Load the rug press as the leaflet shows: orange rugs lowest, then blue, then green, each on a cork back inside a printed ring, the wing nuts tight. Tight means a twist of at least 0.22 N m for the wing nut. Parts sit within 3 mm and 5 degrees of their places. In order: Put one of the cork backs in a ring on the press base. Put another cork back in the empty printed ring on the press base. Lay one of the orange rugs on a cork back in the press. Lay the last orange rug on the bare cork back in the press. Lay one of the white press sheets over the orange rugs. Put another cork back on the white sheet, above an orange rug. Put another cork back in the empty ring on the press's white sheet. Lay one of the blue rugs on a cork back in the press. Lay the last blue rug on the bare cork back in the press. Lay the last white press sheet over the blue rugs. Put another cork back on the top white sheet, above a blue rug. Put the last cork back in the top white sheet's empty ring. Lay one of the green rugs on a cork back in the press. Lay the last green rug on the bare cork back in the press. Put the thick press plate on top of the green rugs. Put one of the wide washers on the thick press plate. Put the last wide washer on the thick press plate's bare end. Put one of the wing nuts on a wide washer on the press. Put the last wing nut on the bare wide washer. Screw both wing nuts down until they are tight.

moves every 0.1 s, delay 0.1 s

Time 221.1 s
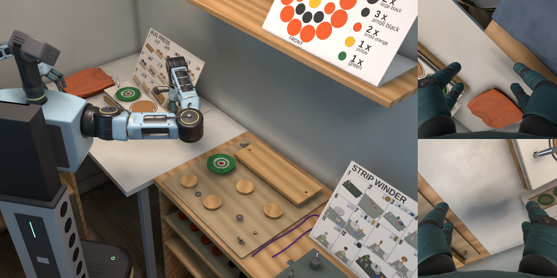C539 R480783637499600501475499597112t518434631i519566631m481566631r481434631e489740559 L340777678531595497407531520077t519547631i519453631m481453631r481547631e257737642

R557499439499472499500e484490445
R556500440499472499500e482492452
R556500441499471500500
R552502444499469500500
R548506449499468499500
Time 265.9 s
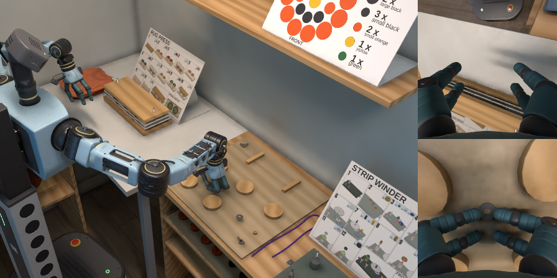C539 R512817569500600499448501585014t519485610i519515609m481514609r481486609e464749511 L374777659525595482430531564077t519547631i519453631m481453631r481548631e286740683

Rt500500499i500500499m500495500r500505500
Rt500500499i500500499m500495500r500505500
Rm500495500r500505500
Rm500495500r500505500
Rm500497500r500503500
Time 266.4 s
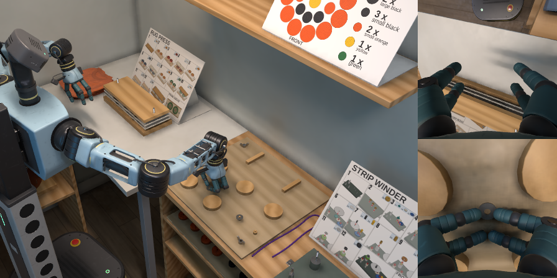C539 R512817569500600499448501585014t519485609i519515609m481507609r481493609e464750511 L374777659525595482430531564077t519547631i519453631m481453631r481548631e286740683

Rt500502499i500497499m500499499r500501499
Rt500503498i500496498m500498497r500502497
R499499500
R499495500i500495498m500497498r500503498
R499491500
R499485499
R498482499i500495497
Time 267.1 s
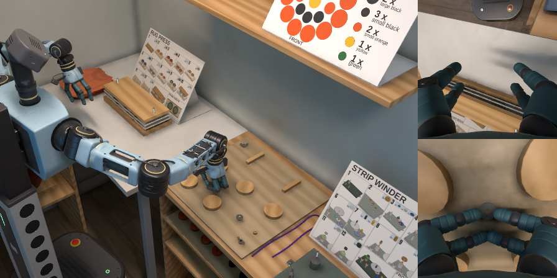C539 R512816569500600499448500585014t519485609i519515609m481506608r481494608e464749510 L374777659525595482430531564077t519547631i519453631m481453631r481548631e286740683

R499480500
R499482500
R499488500
hold
hold
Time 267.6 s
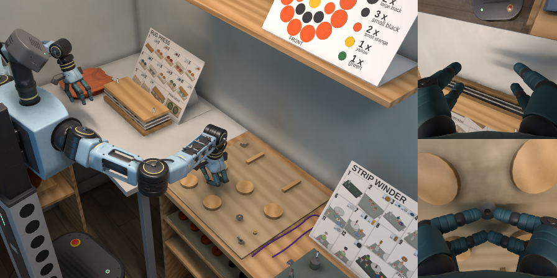C539 R511809569500600499448501585014t519485609i519515609m481506608r481494608e464748510 L374777659525595482430531564077t519547631i519453631m481453631r481548631e286740683

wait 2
R499498500
R499496500
R499492500
R499488499
R499481500
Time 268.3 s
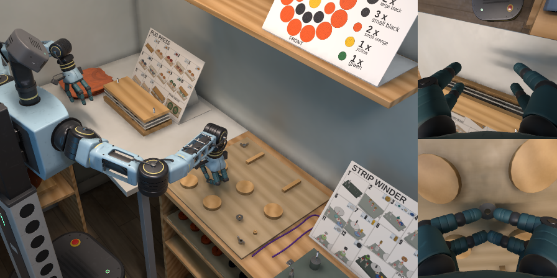C539 R511808569500600499448501585014t519485609i519515609m481506608r481494608e464748510 L374777659525595482430531564077t519547631i519453631m481453631r481548631e286740683

R498474501
R496467505
R493462509t500503499
R489462515r500503498
R486463521t500503502i500498502m500498501r500502501
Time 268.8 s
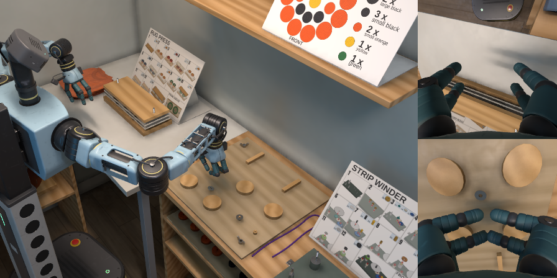C539 R510794571500600500448500585006t519489607i519511607m481506608r481494608e464746511 L374777659525595482430531564077t519547631i519453631m481453631r481548631e286740684

R481469528t500503502i500497503
R477475535t500503502
R473483541t500505500i500496501
R474490540t500501500i500499500m500498499
R482495527t500502499i500497498m500495497r500505497
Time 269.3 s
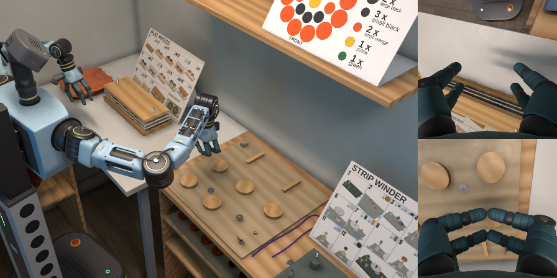C539 R501783585500600499448501585000t519493609i519507609m481506610r481493610e468747520 L374777659525595482430531564077t519547631i519453631m481453631r481548631e286740683

hold
Rt500503498i500496497m500494496r500506496
Rt500501499i500498499m500496497r500504497
R500500498m500497497
R504504492500497500500t500496500i500503500m500502498r500498498
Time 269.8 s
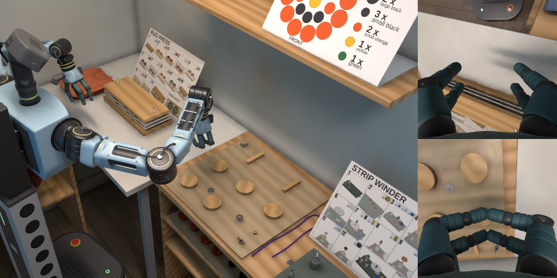C539 R498782590500600499448501585000t519494609i519507608m481506610r481494610e469748523 L374777659525595482430531564077t519547631i519453631m481453631r481548631e286740683

R509509483500495500500t500488501i500512501m500513500r500487500
R516517470500491500500t500485501i500516501m500519500r500484500
R521522461500488500500t500486501i500516501r500482501
R524527457501485500500t500491500i500510500m500511500r500488500
R524530458501484500500
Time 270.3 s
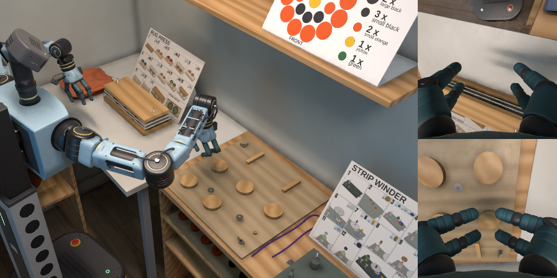C539 R504789580500600499439500579027t519478610i519522610m481523610r481478610e466747514 L374777659525595482430531564077t519547631i519453631m481453631r481548631e286740683

R520537465500488499500r500498500
R515542473500493499500m500500499
R508541484500497499500r500501500
R503533492
R500520498
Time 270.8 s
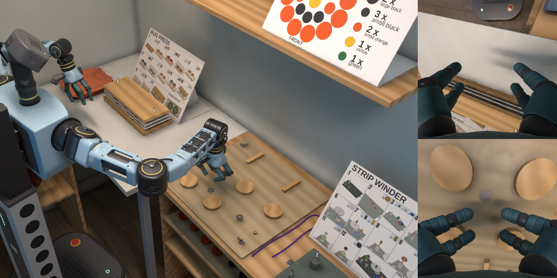C539 R512805567500600500428500569034t519475610i519525610m481525609r481475610e463748509 L374777659525595482430531564077t519547631i519453631m481453631r481548631e286740683

hold
Rm500500501
hold
R499499499
R499500499
R499507500
